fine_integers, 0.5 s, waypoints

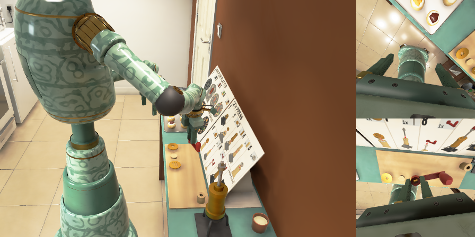R 374 -316 157, 1 0 -100, -15 -99 0, 24. L 347 36 142, 0 0 -100, 0 -100 0, 110. Base. Camera -252 -1186 881, 46 73 -51, 86 -51 4
37360,-31639,15655,-31314,2345,-93,2366,34652,3556,14202,-31414,-4,21,11000,0,0,0

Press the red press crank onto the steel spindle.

32764,-45756,28123,-31068,4947,-23,1519,34642,3536,14240,-31413,-3,6,11000,-7,10,0
